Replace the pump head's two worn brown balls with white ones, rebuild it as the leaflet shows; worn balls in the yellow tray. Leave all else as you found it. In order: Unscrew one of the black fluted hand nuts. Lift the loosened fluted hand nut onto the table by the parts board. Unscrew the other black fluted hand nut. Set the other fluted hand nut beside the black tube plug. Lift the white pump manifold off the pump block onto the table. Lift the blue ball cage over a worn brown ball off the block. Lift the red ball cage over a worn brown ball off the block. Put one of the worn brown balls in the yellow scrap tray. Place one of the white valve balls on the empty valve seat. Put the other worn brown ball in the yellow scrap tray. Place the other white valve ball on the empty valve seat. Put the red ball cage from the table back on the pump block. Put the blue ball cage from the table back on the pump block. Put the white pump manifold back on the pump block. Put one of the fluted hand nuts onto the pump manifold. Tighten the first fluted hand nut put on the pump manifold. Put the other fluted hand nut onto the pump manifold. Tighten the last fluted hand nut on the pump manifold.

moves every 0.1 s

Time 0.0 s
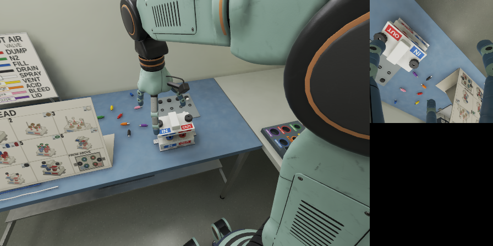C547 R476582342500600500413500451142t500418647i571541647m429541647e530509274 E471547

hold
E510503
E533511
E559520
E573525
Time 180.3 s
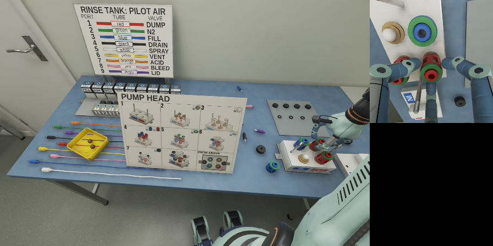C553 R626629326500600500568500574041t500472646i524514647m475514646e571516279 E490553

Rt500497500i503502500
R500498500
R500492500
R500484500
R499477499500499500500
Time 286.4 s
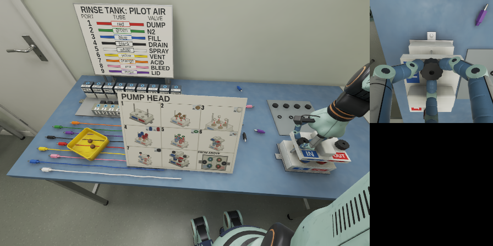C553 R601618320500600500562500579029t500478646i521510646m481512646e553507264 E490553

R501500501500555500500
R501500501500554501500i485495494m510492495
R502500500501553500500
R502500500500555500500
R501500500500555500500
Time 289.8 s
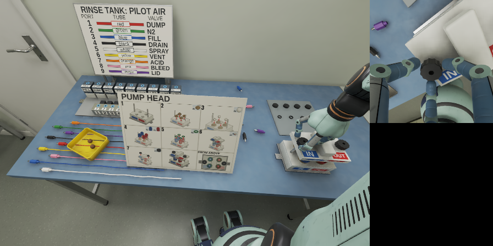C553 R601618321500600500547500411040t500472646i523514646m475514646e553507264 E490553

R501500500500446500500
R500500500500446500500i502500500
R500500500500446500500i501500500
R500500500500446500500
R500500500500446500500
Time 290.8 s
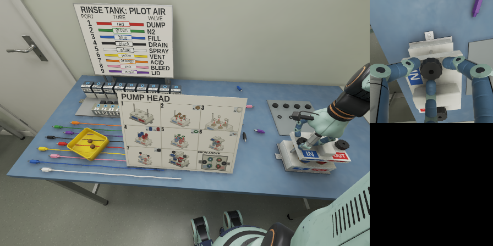C553 R601618321500600500559499581040t500472646i525514646m476513646e553507264 E490553

R501501500500446500500
R500501500500445500500m499502501
R500500500500446500500
R500500500500446499500
R500500500500447499500
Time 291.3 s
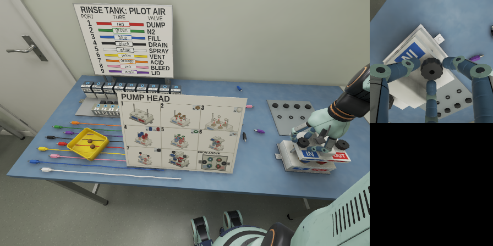C553 R601618321500600501462499593041t500472646i525514646m475515647e553507264 E490553

R500500500500447499500
R500500500500446500500
R500500500500446500500
R500500500500445499500
R500500500500446499500
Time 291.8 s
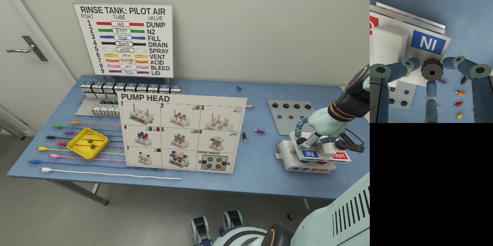C553 R601618321500600501401500517041t500472646i525514646m475515647e553507264 E490553

R500500500500448499500
R500500500500456499500
R500500500500467500500
R500500500500482500500
hold
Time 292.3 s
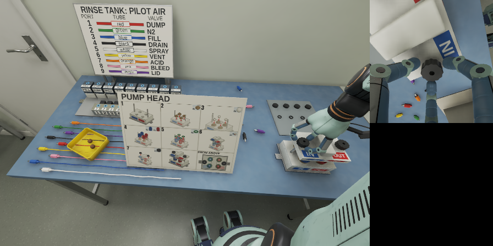C553 R601618321500600501414500450041t500472646i525514646m475515647e553507264 E490553

hold
R500500500500500500500t500505500i496498500m505497500
hold
Rm505497500
Rt500505500i496498500m505497499
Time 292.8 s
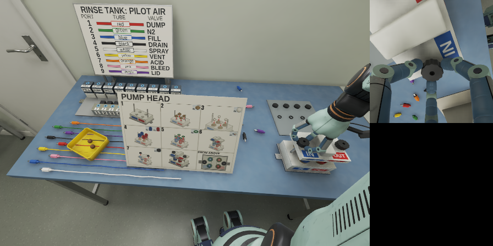C553 R601618321500600501414501449033t500477646i522512646m479513647e553507264 E490553

Rt500505500i496498500m501499499
Rt500501500i499500500m502499499
Rt500507496i490494495m512493494
Rt500513493i482490490m521488489
R500500500500502500500t500515493i481489490m521487489
R500499500500512500500t500514494
R500499500500524500500
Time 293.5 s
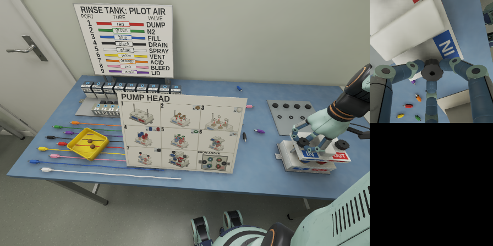C553 R601618321500600501410500456028t500479646i520511646m480512646e553507264 E490553

R500499500500537500500m519488490
R500499500500547501500
R500499500500550501500t500515493i480490489m520487489
R500499500500552500500t500517492i477489488m522486487
R500499500500552500500t500519490i475488485m525485485
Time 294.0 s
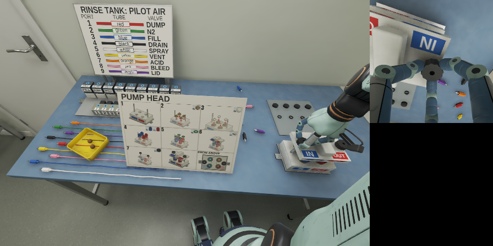C553 R601618321500600500407500537028t500479646i520511646m481512646e553507264 E490553

R500499500500552501500t500520490i473487484m526484484
R500499500500552501500
R500499501500552500500m525484484
R500499501500552500500
R500499501500552501500
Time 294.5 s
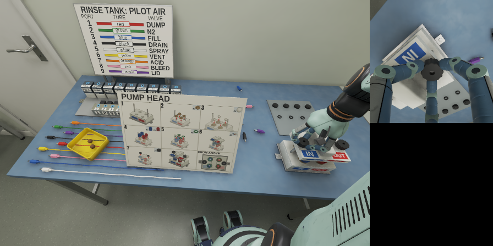C553 R601618320501600500477500597028t500479646i520510646m481512646e553507265 E490553

R501499501501552501500
R501499501501550500500
R501499501500542500500
R501499501500534500500
R501499501500528500500i472489484m524483485
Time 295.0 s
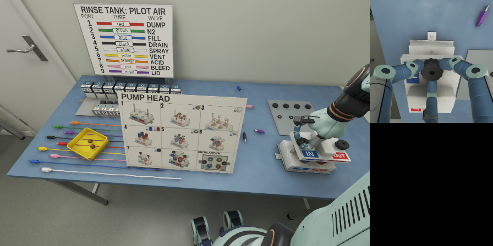C553 R601618320500600500557500582028t500479646i521510646m482512646e553507264 E490553

R501499501501525500500
R501499501501524500500
R501499501500525500500
R501499501500525500500
R502499501500525500500
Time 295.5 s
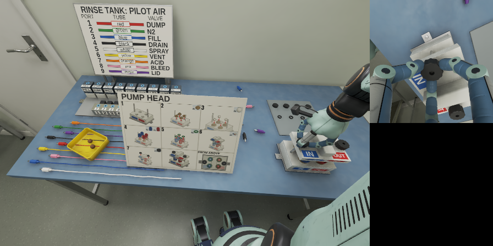C553 R601618320500600500588500548028t500479646i520510646m481511646e553507264 E490553

R502499501501525500500
R502499501501525500500
R502499501500524500500
R502499501500524500500
R502499501500525500500
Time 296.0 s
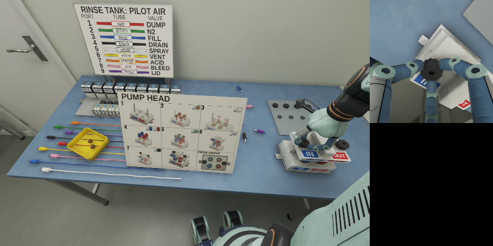C553 R601618320500600500600500504028t500479646i520510646m481511646e554507265 E490553

R502499500501525500500i472491485m524483485
R502499500501518500500
R502499500500512499500
R502499501500509499500
R502499501500509500500
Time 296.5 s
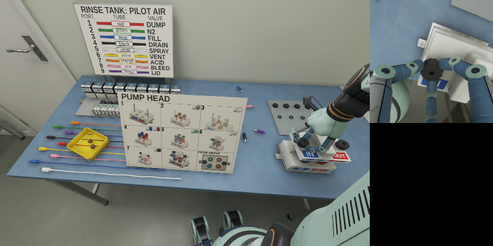C553 R601618320500600500597500474028t500479646i520510646m481512646e553507264 E490553

R502499500500509500500
R502499500500509500500m523482485
R500500500500497500500
R501500500500494500500
R501500500
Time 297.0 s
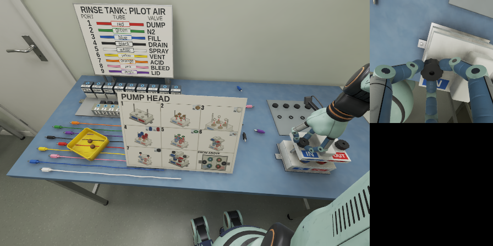C553 R601618321500600500595500470028t500479646i520510646m481511646e553507265 E490553

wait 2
Rt500513494i483494492m515489492
Rt500502499i497499499m503498499
Rt500498500i501501500m499501500
Rt500496500i503502500m497502500
Rt500494500i505504500m494503500
Rt500494500i505505500m494503500
Ri503503500m496502500
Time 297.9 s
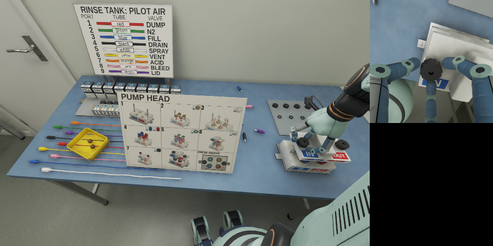C553 R601618321500600500595500470042t500471646i525514646m475514647e553507265 E490553

hold
R500496500
R501486500500499500500
R508477499500495500500
R524473498500486500500
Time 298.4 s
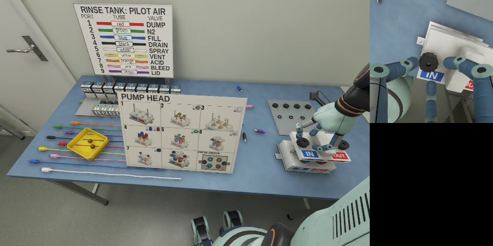C553 R604611320500600500597500475044t500470646i526515646m474515647e552507263 E490553

R540478497500477500500
R549489497500471500500
R553499497500469499500
R552509497500470499500
R544516497500474499500
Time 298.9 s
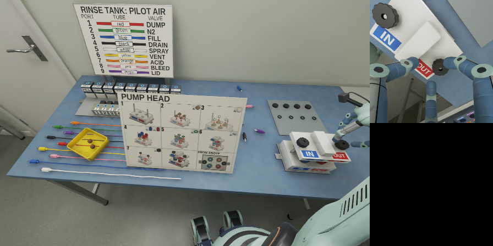C553 R630609319499600500596501528044t500470646i526515646m474515647e564510270 E490553

R526521498500484499500
R510521499500494499500
R501516500
R500511500
hold
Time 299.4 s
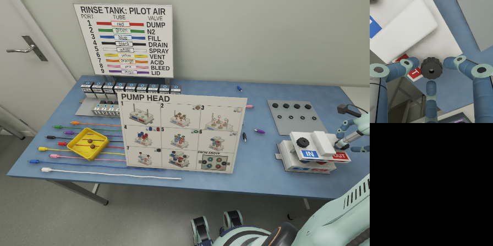C553 R635618318500600500593500537044t500470646i526515646m474515647e571513274 E490553

hold
hold
Rt500504500i497498500m504498500
hold
Rt500504500i497498500m504498500
Rt500504500i497498500m504498500
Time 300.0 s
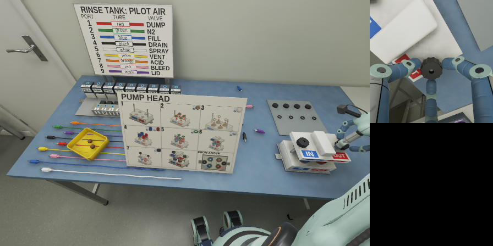C553 R635618318500600500593500537037t500474646i523513646m477513647e571513274 E490553

Rt500504500i497498500m504498500
Rt500504500i497498500m504498500
Rt500499500i501500500m504497500
Rt500506498i493496497m508495497
Rt500514494i483490492m517490491
Rt500518492i478488489m521488488
R500500501500503500500t500515493i482490491m518490490
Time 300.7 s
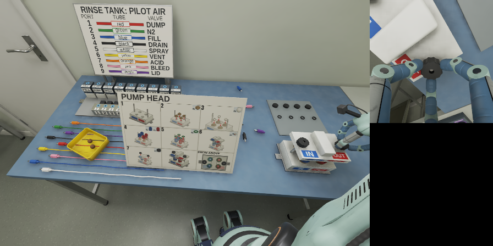C553 R635618318500600500593500537030t500477646i520512646m481510646e571513274 E490553

R500500501500513500500i483489491
R500500501500521500500t500515493i482489490m519490489
R500500501500524500500t500517492i479489488m521487487
R500500501500525500500t500519491i475489487m521484486
R500499501500526500500t500520491i473491486m521482485
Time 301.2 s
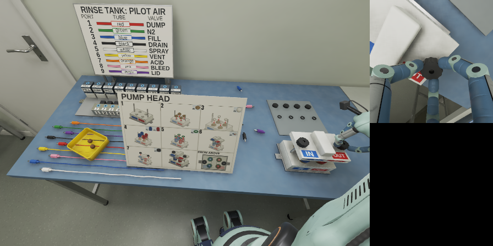C553 R635618318500600500600500502028t500478646i522507645m484514646e571513274 E490553

R500499501500523500500i472492486m520480485
R500499501500517500500i472493485m519480485
R500499501501511500500
R500499501501509500500i471494485m519478485
R500500500500498500500
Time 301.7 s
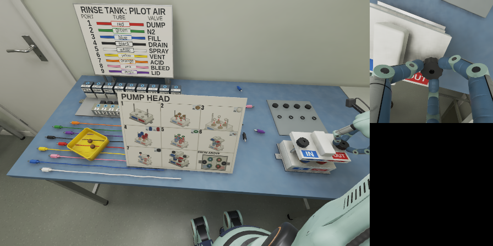C553 R634618318500600501597500474028t500478646i522508645m484514646e571513274 E490553

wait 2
Ri471494486m519478485
hold
Rt500513494i482493492m515488491
Rt500503499i495499499m503496499
Rt500498500i501501500m499501500
Rt500496500i503502500m497501500
Rt500496500i503503500m496501500
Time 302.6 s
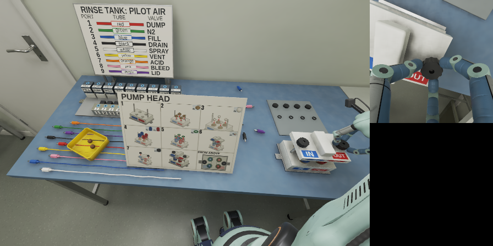C553 R634618318500600500598500479033t500475646i524510646m482515646e571513274 E490553

Ri502502500m497501500
Rt500498500m496502500
Rt500498500i500502500m496501500
R500497500m496500500
R500489500i500503500
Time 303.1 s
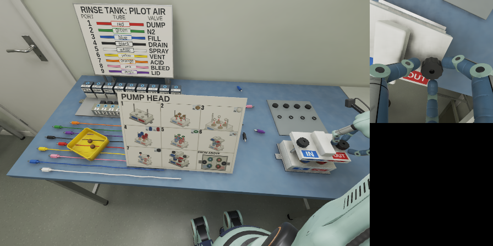C553 R634618318500600500598500479040t500472646i525513646m477516646e571513274 E490553

R500478500i500502501
R500465500
R500458500
R499459500m499500500
R500465500t500499501
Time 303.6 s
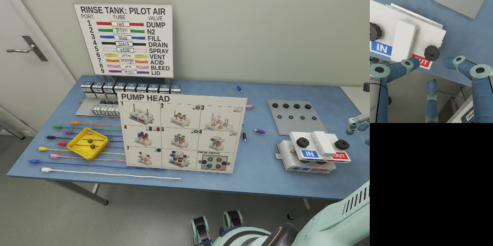C553 R634599318500600501598500479042t500471646i525515647m475515646e566510269 E490553

R500476500
R500485500
R500491500
R500496500
R500498500
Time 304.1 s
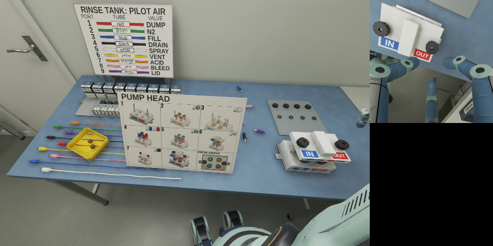C553 R634591318500600500598500478043t500470647i525515647m474515646e565510268 E490553

hold
hold
hold
hold
hold
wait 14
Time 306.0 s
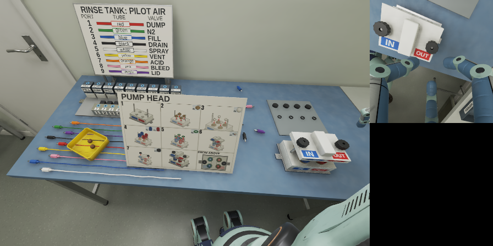C553 R634591318500600500598500479043t500470647i525515647m474515646e565510268 E490553

hold
hold
hold
hold
hold
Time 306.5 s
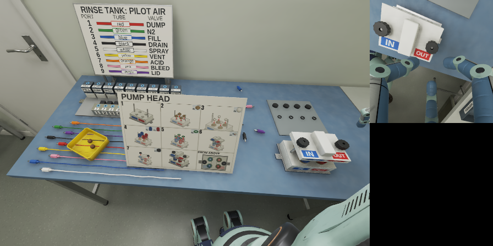C553 R634591318500600500598500479043t500470647i525515647m474515646e565510268 E490553

hold
hold
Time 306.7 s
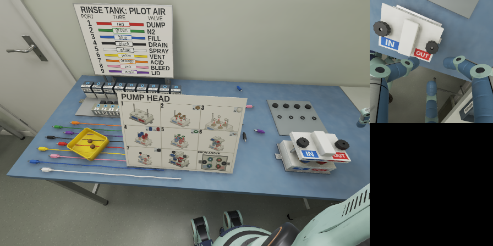C553 R634591318500600500598500479043t500470647i525515647m474515646e565510268 E490553

hold
hold
hold
hold
hold
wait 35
done
